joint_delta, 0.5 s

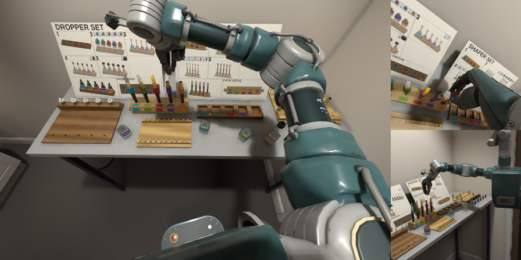R joints 89 27 -76 97 53 -106 88, 597 -50 209, -1 1 -100, 89 -46 -1, 4, tips 15 37 125, 24 56 126, 6 56 125, -10 41 58, -22 42 52. Torso joints 648. Base. Camera 123 -19 536, 53 -14 -83, -25 -97 0

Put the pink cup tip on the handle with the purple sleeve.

R503474499479495497502496t501508498i499496499m501497499r500500500l500499501 B500500500
